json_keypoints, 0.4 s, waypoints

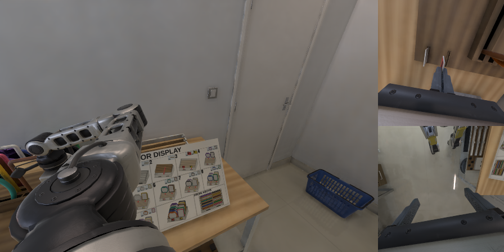R 324 -110 404, 0 0 -100, 0 100 0, 110. L -93 627 129, 0 1 -100, 22 98 1, 2. Base. Head 55 25. Camera 93 75 562, 52 74 -42, 82 -57 0
{"right": {"points": [323.6, -110.2, 524.0, 323.7, -175.0, 403.9, 323.7, -45.0, 404.1]}, "left": {"points": [-92.5, 625.8, 248.7, -90.2, 637.3, 128.8, -94.9, 615.9, 128.7]}, "base": [0.0, 0.0, 0.000], "head": [0.961, 0.436]}

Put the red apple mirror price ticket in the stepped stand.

{"right": {"points": [323.6, -110.1, 524.1, 323.6, -174.9, 404.0, 323.6, -44.9, 404.3]}, "left": {"points": [-95.9, 614.2, 260.8, -93.5, 624.2, 140.8, -97.9, 604.7, 140.8]}, "base": [0.1, 0.0, 0.000]}
